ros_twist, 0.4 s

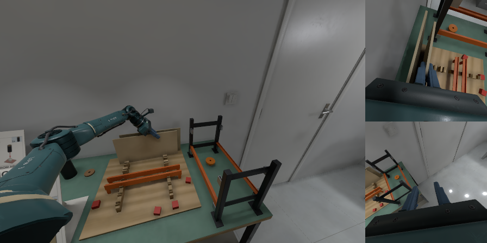R 406 -326 449, 75 14 -65, 21 -98 2, 40. L 610 407 171, 39 -49 -78, -79 -62 0, 6. Base. Head 23 27. Camera 114 36 572, 82 35 -45, 39 -92 0

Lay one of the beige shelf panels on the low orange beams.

right_twist: {linear: {x: 0.000, y: 0.000, z: 0.000}, angular: {x: 0.00, y: 0.00, z: 0.00}}
right_gripper: {position: 0.040}
left_twist: {linear: {x: 0.000, y: 0.000, z: 0.037}, angular: {x: 0.00, y: 0.00, z: 0.00}}
left_gripper: {position: 0.000}
cmd_vel: {linear: {x: 0.000, y: 0.000}, angular: {z: 0.000}}
head: {pan: 0.00, tilt: 0.00}
